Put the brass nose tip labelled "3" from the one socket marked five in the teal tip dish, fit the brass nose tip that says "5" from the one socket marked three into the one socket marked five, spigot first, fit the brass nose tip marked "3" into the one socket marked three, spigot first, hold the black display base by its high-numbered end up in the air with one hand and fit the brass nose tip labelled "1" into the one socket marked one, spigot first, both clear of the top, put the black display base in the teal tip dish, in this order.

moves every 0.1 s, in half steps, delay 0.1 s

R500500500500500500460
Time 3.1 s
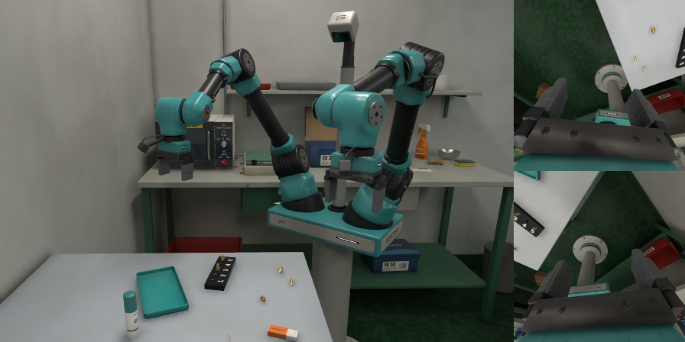C514 R437577529500600500420500560094 L553568441500600500420500560094

R506506494501504503460
R513516485501512505460
R529532470500524512460
R543548453499538518460
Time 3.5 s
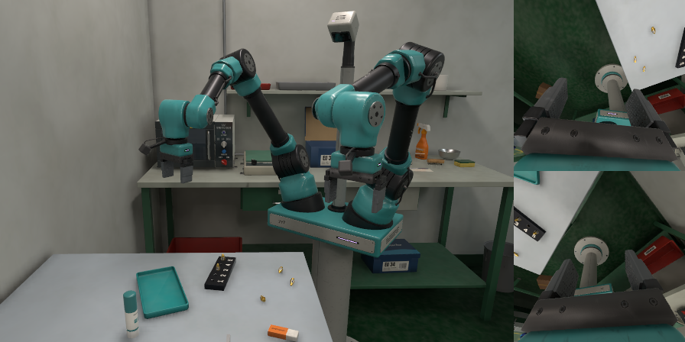C514 R441581525495600501426495568067 L553567441500600500420500560094

R554558443499546522461
R558564439497548526500
R558564439494548527500
R558564436492550526500
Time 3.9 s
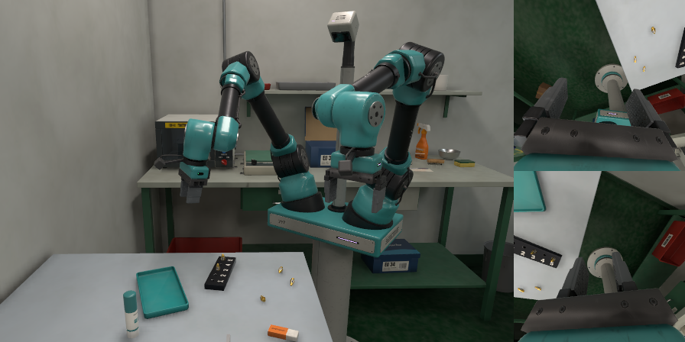C514 R453595512477597504457486589031 L553568441500600500420500560094

R558564436489550526500
R559568437487550527500
R558564439484546528500
R558562439482544527500
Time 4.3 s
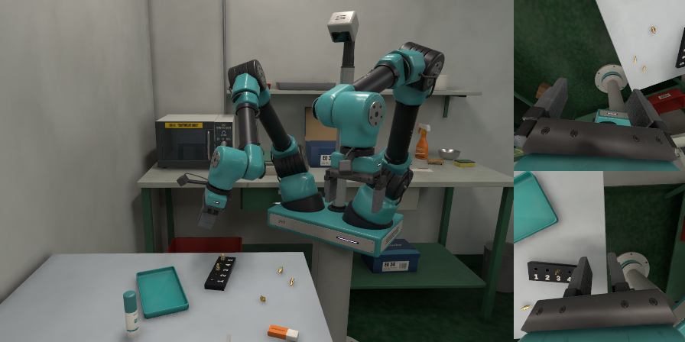C514 R466609498460591507495490599028 L553568441500600500420500560094

R546548453484536520500
R530534469489524515500
R515518481493512508500
R507508492496504502500
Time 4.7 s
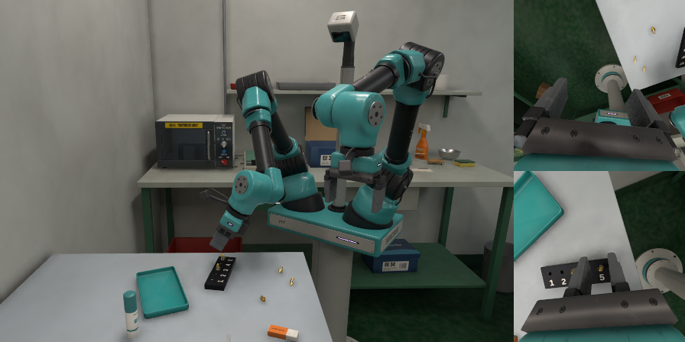C514 R473617490451587508515499599028 L553568441500600500420500560094

R500500500
R499498502500500500500
hold
R500504500
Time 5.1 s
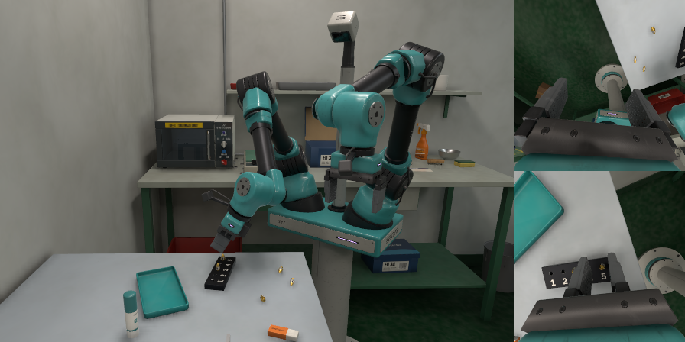C514 R473617490450586508515500599028 L553568441500600500420500560094

R500510500
R500520500
R500528500500500500491
R500528500
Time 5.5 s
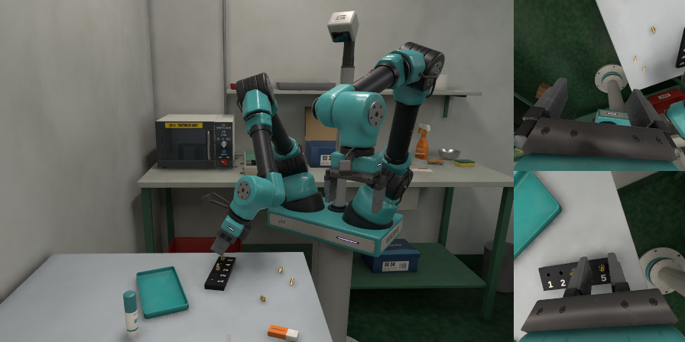C514 R473621490450586508515500599022 L553568441500600500420500560094

R500520500
R500510500
hold
hold
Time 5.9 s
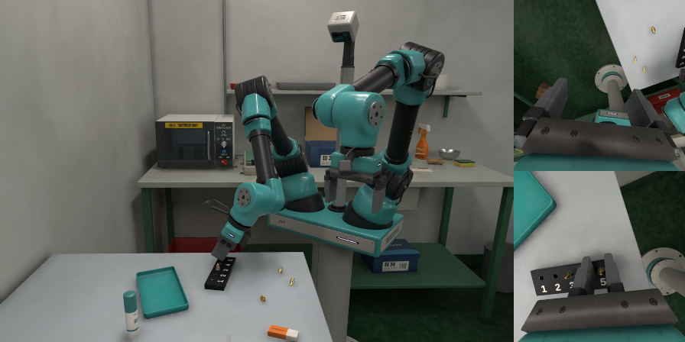C514 R473624490450586508515500599019 L553568441500600500420500560094

R500500500500500500481
hold
hold
hold
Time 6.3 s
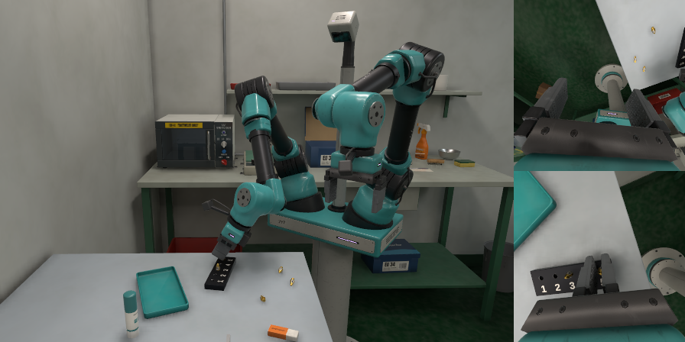C514 R473624490450586508515500599010 L553568441500600500420500560094

hold
hold
R500490500
R500478500
R499466497
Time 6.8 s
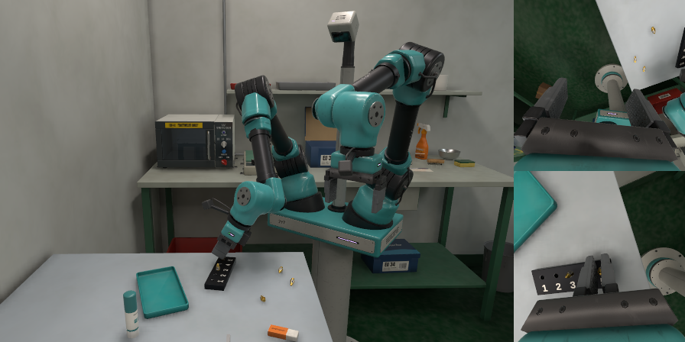C514 R473621490450586508515500599010 L553568441500600500420500560094

R494462494
R477474484
R455488469
R434498455
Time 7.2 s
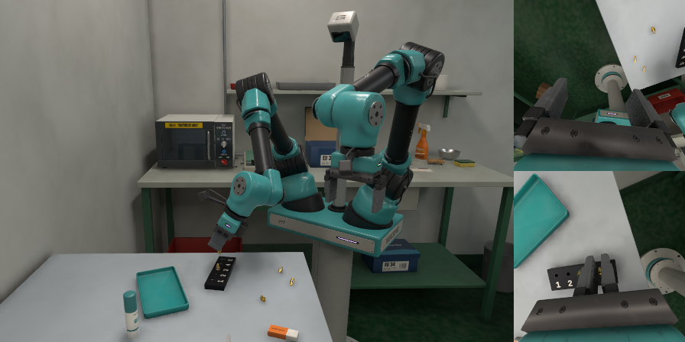C514 R470616487450587508515500599010 L553568441500600500420500560094

R420500442
R415500439
R413500438
R417502440
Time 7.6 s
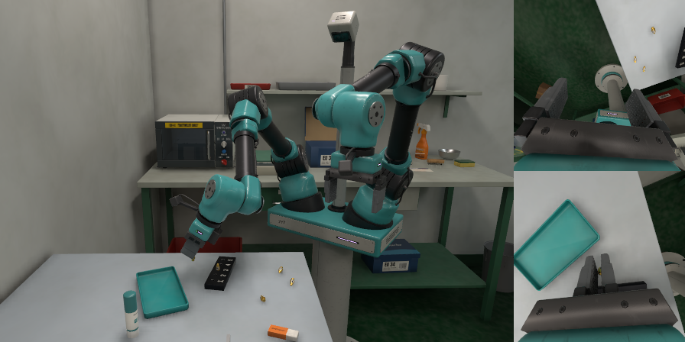C514 R450616474451587508516500599010 L553568441500600500420500560094

R424504444
R444508461
R464514474
R484518488
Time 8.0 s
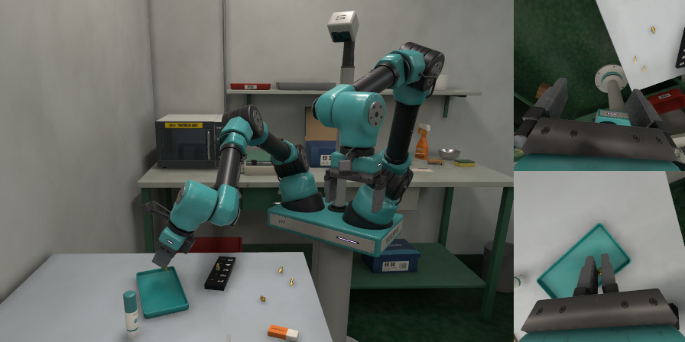C514 R437617465451587508516500599010 L553568441500600500420500560094

R496518495
R500510500
hold
hold
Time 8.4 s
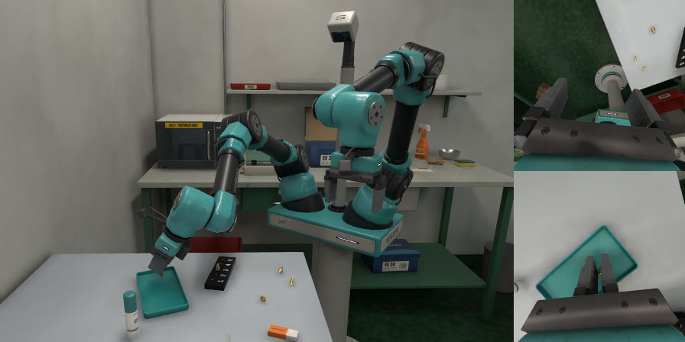C514 R437620464450586508515500599010 L553568441500600500420500560094

hold
R500506500
R500514500
R500520500
R500520500
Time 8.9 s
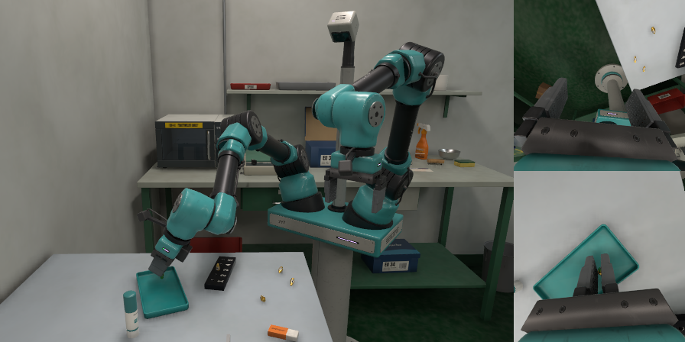C514 R437623464450586508515500599010 L553568441500600500420500560094

R498514499
R498508499
hold
hold
R500502500500500500510
